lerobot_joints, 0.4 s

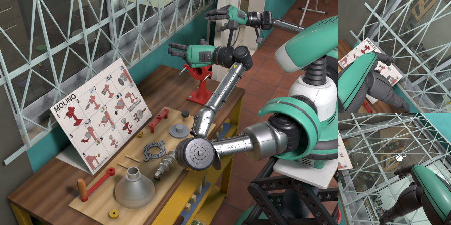R joints 64 78 -38 124 67 -17 -5, 547 -185 383, 87 24 -44, 19 66 73, 96, tips 15 -12 123, 24 105 124, 6 106 125, -10 40 66, -21 39 60. L joints 92 61 -40 143 45 -99 147, 446 168 459, 82 -54 -20, -54 -84 2, 96, tips 15 12 123, 24 -105 124, 6 -106 125, -10 -40 66, -21 -39 60. Torso joints 240. Base. Camera -166 1081 1024, 47 -63 -62, -80 -60 0
{"right_j1.pos": 64.3, "right_j2.pos": 78.3, "right_j3.pos": -37.7, "right_j4.pos": 124.3, "right_j5.pos": 66.9, "right_j6.pos": -16.8, "right_j7.pos": -4.7, "right_grip.pos": 100, "right_thumb_x.pos": 15.1, "right_thumb_y.pos": -12.3, "right_thumb_z.pos": 123.0, "right_index_x.pos": 23.7, "right_index_y.pos": 105.4, "right_index_z.pos": 124.3, "right_middle_x.pos": 6.1, "right_middle_y.pos": 106.3, "right_middle_z.pos": 125.3, "right_ring_x.pos": -10.0, "right_ring_y.pos": 39.8, "right_ring_z.pos": 66.2, "right_little_x.pos": -21.0, "right_little_y.pos": 39.2, "right_little_z.pos": 60.0, "left_j1.pos": 92.2, "left_j2.pos": 60.8, "left_j3.pos": -39.5, "left_j4.pos": 142.7, "left_j5.pos": 44.9, "left_j6.pos": -99.1, "left_j7.pos": 146.8, "left_grip.pos": 100, "left_thumb_x.pos": 15.0, "left_thumb_y.pos": 12.3, "left_thumb_z.pos": 123.0, "left_index_x.pos": 23.7, "left_index_y.pos": -105.4, "left_index_z.pos": 124.3, "left_middle_x.pos": 5.9, "left_middle_y.pos": -106.1, "left_middle_z.pos": 125.3, "left_ring_x.pos": -10.0, "left_ring_y.pos": -39.9, "left_ring_z.pos": 66.1, "left_little_x.pos": -21.0, "left_little_y.pos": -39.2, "left_little_z.pos": 60.0, "t1.pos": 240.5, "forward.pos": 0.0, "left.pos": 0.0, "turn_left.pos": 0.0}

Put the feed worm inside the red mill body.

{"right_j1.pos": 64.4, "right_j2.pos": 79.7, "right_j3.pos": -40.9, "right_j4.pos": 124.0, "right_j5.pos": 83.2, "right_j6.pos": -26.6, "right_j7.pos": 0.7, "right_grip.pos": 100, "right_thumb_x.pos": 14.9, "right_thumb_y.pos": -12.0, "right_thumb_z.pos": 123.1, "right_index_x.pos": 23.1, "right_index_y.pos": 105.6, "right_index_z.pos": 124.3, "right_middle_x.pos": 5.9, "right_middle_y.pos": 106.3, "right_middle_z.pos": 125.3, "right_ring_x.pos": -10.0, "right_ring_y.pos": 39.8, "right_ring_z.pos": 66.0, "right_little_x.pos": -21.6, "right_little_y.pos": 39.3, "right_little_z.pos": 60.6, "left_j1.pos": 92.6, "left_j2.pos": 60.6, "left_j3.pos": -39.4, "left_j4.pos": 142.5, "left_j5.pos": 45.1, "left_j6.pos": -99.4, "left_j7.pos": 146.7, "left_grip.pos": 100, "left_thumb_x.pos": 15.0, "left_thumb_y.pos": 12.0, "left_thumb_z.pos": 123.1, "left_index_x.pos": 23.7, "left_index_y.pos": -105.4, "left_index_z.pos": 124.3, "left_middle_x.pos": 5.5, "left_middle_y.pos": -106.2, "left_middle_z.pos": 125.3, "left_ring_x.pos": -10.0, "left_ring_y.pos": -39.9, "left_ring_z.pos": 66.1, "left_little_x.pos": -21.3, "left_little_y.pos": -38.9, "left_little_z.pos": 60.8, "t1.pos": 238.8, "forward.pos": -0.1, "left.pos": -0.2, "turn_left.pos": 0.0}
